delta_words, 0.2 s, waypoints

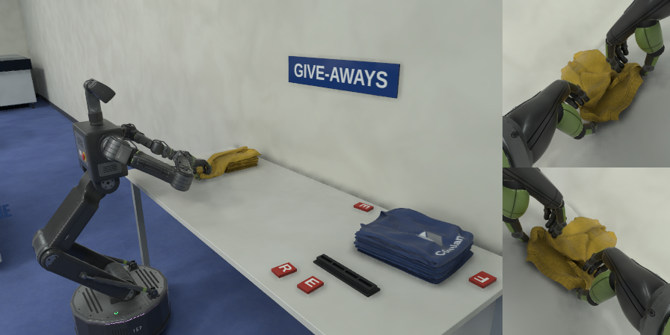R -301 804 2145, 19 94 27, 55 -33 77, 37, tips 15 21 124, 21 73 125, 4 73 125, -13 71 122, -28 74 109. L -385 803 2255, 36 93 9, -89 37 -28, 44, tips 15 -18 124, 21 -77 125, 4 -77 125, -13 -76 122, -28 -78 109. Base. Camera 828, -1 34 94, 100 3 0

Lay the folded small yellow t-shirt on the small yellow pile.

R down 3 tipnear 3 tipleft 2 close 5t500503500i500498500m500498500r500499500l500498500 L right 2 down 4 tipnear 1 tipleft 4 close 8t501492499i500504500m500501500r500504500l500503500
